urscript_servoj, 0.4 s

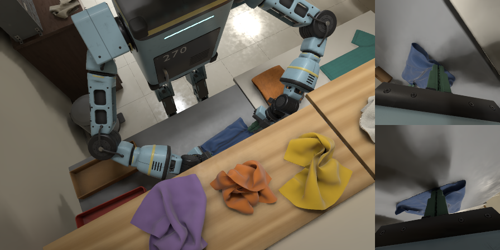R joints 59 34 -77 87 86 -57 127, 402 -78 19, -14 55 -83, -99 -9 11, 2. L joints 73 47 -100 94 100 -42 156, 383 159 20, -10 -54 -83, 82 43 -38, 2. Torso joints 498. Base. Camera 610 -234 1045, -35 13 -93, 47 88 -6
servoj([1.0235, 0.5906, -1.3507, 1.5200, 1.5006, -0.9892, 2.2248]) # right
rq_move(251) # right
servoj([1.2655, 0.8196, -1.7463, 1.6460, 1.7512, -0.7272, 2.7189]) # left
rq_move(250) # left
set_torso([0.498])
set_base([0.000, 0.000, 0.0000])

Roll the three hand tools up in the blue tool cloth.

servoj([1.0185, 0.5984, -1.3527, 1.5420, 1.4836, -0.9883, 2.3112]) # right
rq_move(247) # right
servoj([1.2680, 0.8238, -1.7537, 1.6617, 1.7371, -0.7268, 2.7539]) # left
rq_move(247) # left
